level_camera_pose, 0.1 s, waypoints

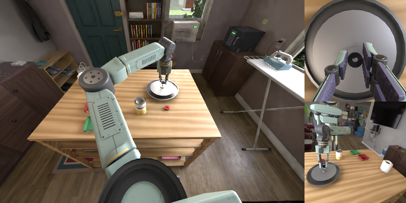R 77 422 607, 4 97 26, 99 0 -15, 23. Base. Camera 520, 0 73 69, 100 0 0
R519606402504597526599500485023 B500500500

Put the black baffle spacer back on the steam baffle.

R519606402504596526599500485019
